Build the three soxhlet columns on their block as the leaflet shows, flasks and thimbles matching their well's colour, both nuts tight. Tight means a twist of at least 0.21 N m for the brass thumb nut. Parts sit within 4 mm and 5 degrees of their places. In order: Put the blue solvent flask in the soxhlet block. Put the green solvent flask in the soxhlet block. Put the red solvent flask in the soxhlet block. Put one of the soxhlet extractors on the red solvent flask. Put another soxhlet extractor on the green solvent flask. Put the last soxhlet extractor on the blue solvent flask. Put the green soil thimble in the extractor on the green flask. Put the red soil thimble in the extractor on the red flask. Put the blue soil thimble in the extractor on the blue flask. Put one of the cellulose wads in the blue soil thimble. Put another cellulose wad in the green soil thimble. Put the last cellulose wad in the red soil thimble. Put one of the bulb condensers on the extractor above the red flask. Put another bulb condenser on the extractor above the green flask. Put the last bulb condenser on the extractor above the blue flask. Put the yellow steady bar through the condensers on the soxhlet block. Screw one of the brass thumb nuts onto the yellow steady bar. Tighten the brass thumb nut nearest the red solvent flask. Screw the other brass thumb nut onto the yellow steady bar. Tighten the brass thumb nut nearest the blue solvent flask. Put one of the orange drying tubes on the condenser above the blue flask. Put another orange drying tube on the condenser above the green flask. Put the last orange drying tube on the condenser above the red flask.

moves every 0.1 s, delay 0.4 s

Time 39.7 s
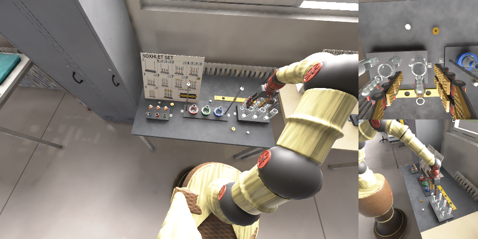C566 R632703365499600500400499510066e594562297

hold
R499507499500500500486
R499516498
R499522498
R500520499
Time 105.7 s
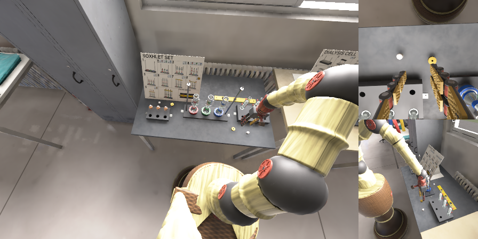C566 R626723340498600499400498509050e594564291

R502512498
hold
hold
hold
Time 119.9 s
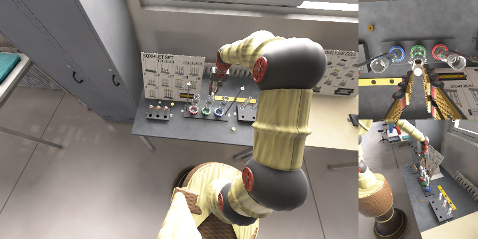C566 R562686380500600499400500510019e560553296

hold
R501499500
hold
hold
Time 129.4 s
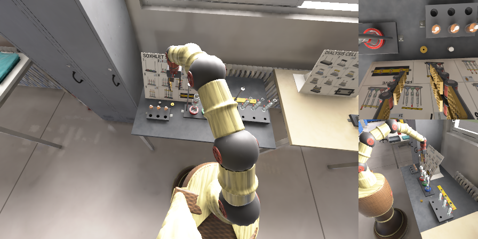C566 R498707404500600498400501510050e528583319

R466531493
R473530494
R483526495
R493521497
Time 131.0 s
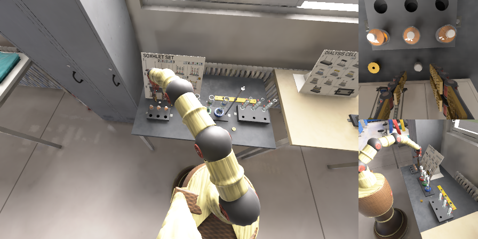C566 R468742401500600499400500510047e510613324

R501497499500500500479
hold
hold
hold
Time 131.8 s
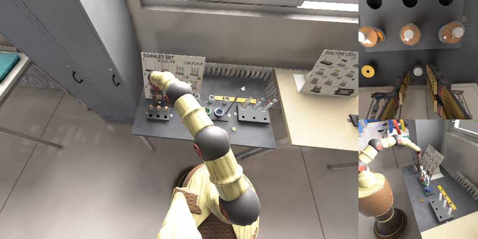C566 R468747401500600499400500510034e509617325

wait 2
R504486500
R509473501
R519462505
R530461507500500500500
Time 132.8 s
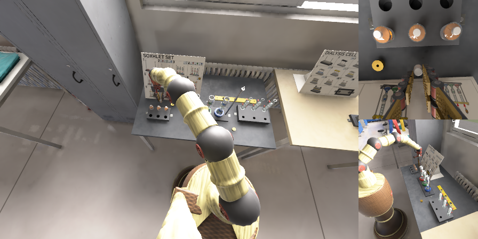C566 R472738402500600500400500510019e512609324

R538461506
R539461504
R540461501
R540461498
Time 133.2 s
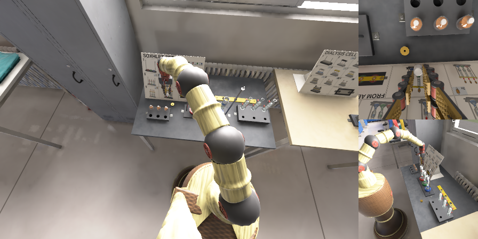C566 R487722407499600500400499510019e522596323

R540463493
R540465489
R540468482
R540471476
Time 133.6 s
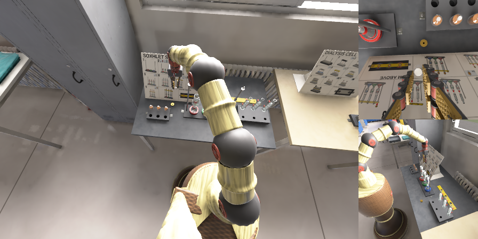C566 R504706409499600500400499510019e531584321

R537474469
R532475464
R527477462
R522482462
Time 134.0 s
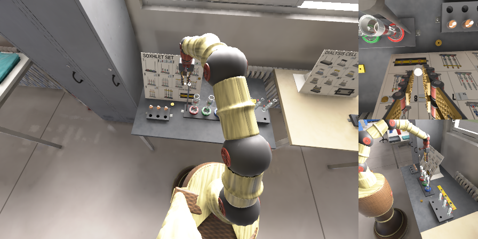C566 R520692405499600501400499510019e541571314

R514495467
R507508475
R501516486
R497516495
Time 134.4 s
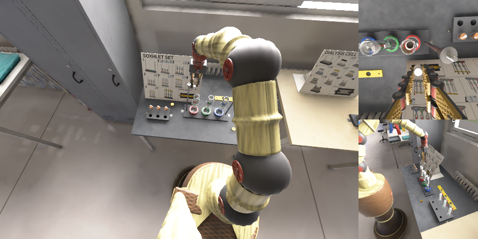C566 R534682391499600501400499510019e548557301

R497510497
hold
hold
hold
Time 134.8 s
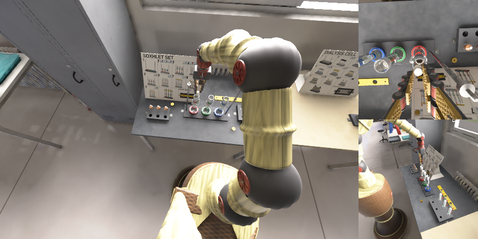C566 R538684382500600500400500510019e550553296

R501504499
R500510500
R500512500
R501508499
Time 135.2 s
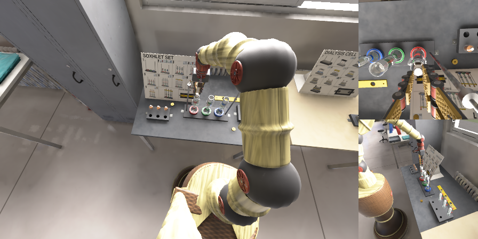C566 R537687381500600500400500510019e549554296

R501503498
hold
hold
hold
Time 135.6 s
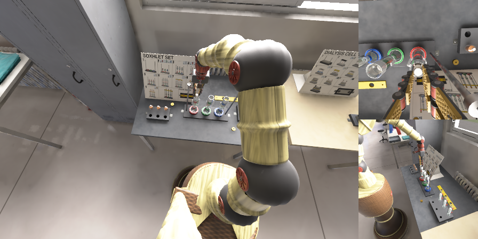C566 R537691381500600500400500510019e549556298

R501499499500500500515
R501498499500500500511
hold
R500498498
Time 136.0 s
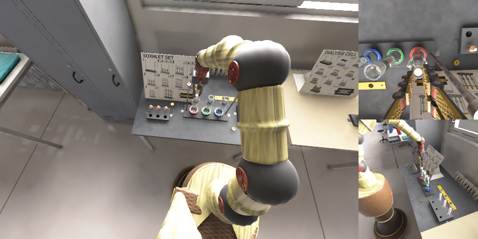C566 R537692381500600500400500510019e549556299

hold
hold
R501498499
hold
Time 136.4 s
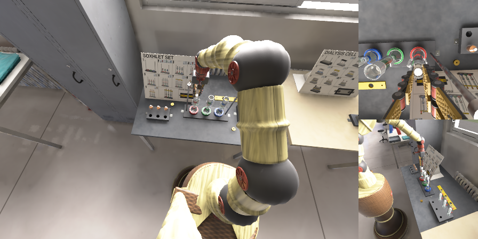C566 R537692381500600500400500510021e549557299

hold
R503488497
R505479495
R504479492
R503487489500498500500
R501492490500486500500
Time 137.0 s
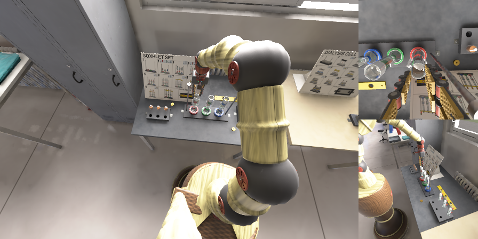C566 R537692381500600500400500510030e549557299

R501496492500472500500
R500498494500462500500
R500499493499458500500
R499499492499457500500
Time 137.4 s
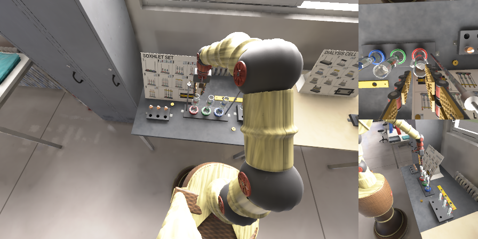C566 R538685378500600500400500509030e550552294

R499499492500456500540
R499499493501456500500
R500499493501456500500
R500500493500456500500
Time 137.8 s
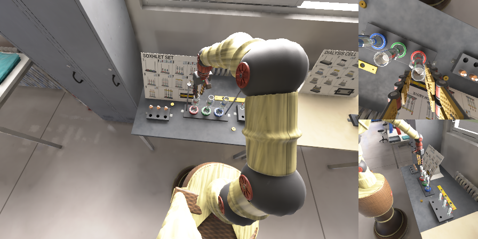C566 R538684376500600500409500459030e550551292

R499502493500457500500
R499504493500466500500
R499505493500476500500
R499509493500487500500
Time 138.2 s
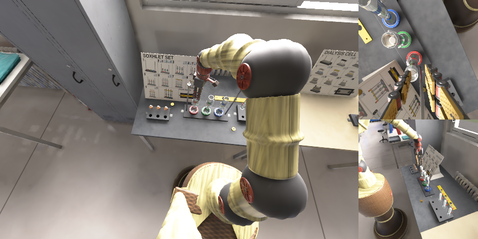C566 R538685373500600500453500412031e550550291

R499512493
R500509495
hold
hold
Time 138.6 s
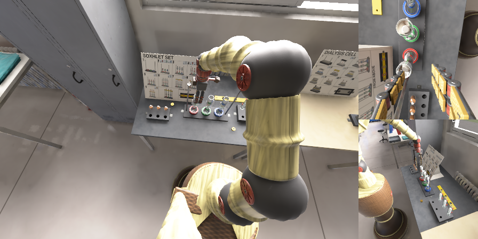C566 R537687371500600499503499400061e550550290

hold
R501505499
R501512499
R500515499
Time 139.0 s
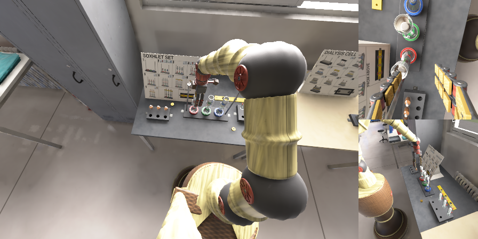C566 R537691369500600499507499400070e549552291

R500511499501500500500
R501506498
hold
hold
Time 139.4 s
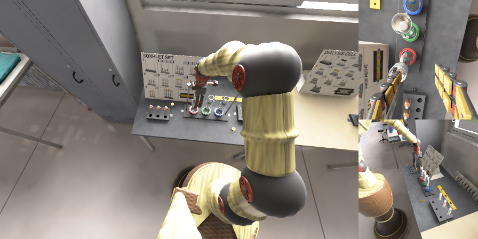C566 R537695369500600499507499400070e549553293

hold
hold
R500499499
R500500499
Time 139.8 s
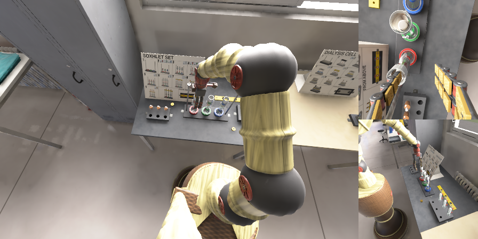C566 R537698369500600500507500400070e549554294

R501501499
R501502499
R501502499
R500502498
R500501498
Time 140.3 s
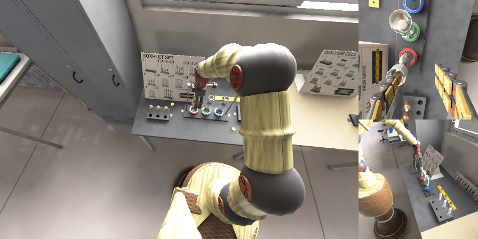C566 R537698369500600500507500400070e549555294

R501501499
R501501499
R501501499
R501498498
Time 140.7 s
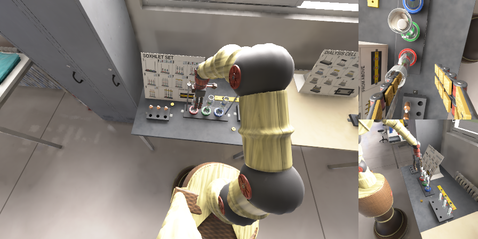C566 R537700369500600500507500400070e549555295

hold
hold
hold
R500498499
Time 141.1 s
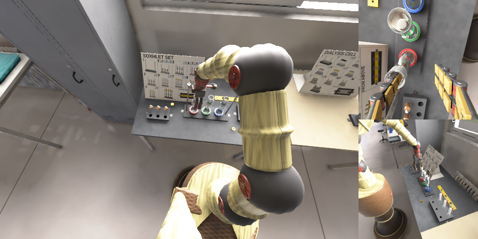C566 R537700369500600500507500400070e548556296

hold
R501498499
R503499499
R503499498
R503499498
R503499498
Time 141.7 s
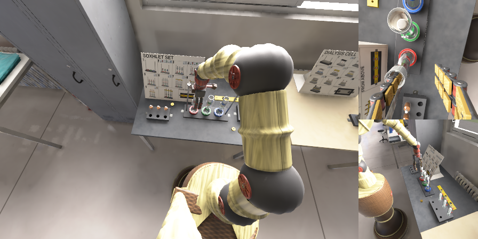C566 R537700369500600500507500400070e548556296

R504499498
hold
hold
R501499499499500499500
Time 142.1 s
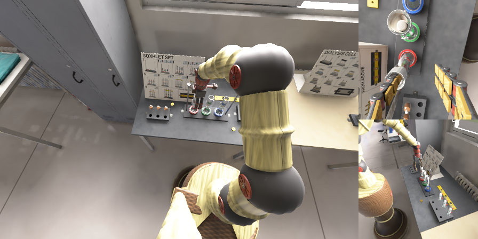C566 R538700369500600500507500400070e549556296

hold
R500499499500500500500
hold
R501498498
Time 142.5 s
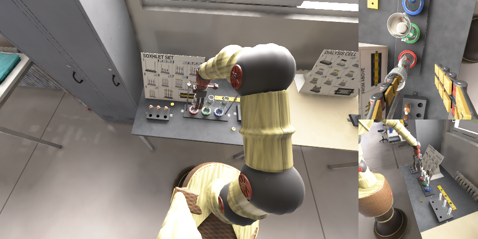C566 R538700369500600500507500400070e549556295

R501495498
R500494499
R498494499
R497496499
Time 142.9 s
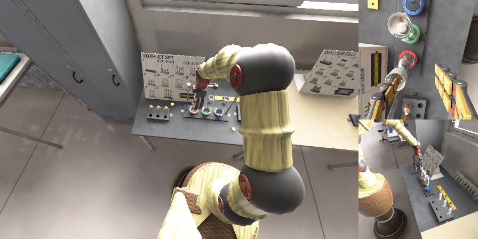C566 R538700369500600500507500400070e549556296

R496497499
R497498499
hold
hold
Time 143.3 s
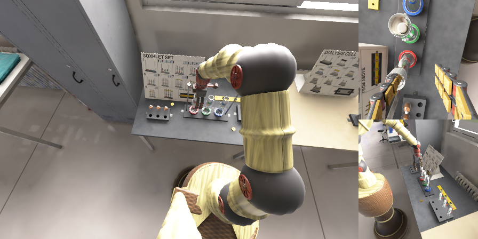C566 R538699369500600500507500400070e549555295

hold
R501499499
R501500499
R501501499
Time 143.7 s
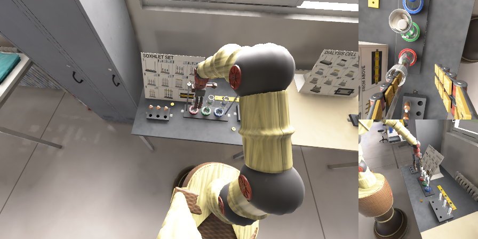C566 R537699369500600500507500400070e548555295

R500501499
R500501498
R501501498
R501501499
R501498499
